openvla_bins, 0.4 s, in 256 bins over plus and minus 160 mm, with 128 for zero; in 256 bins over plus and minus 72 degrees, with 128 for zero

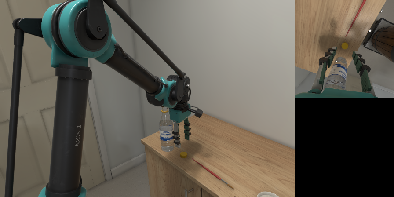R 150 176 957, 14 90 42, -69 39 -61, 55. Camera 623, -9 -92 -37

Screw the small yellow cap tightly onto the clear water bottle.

134 140 139 124 129 132 121
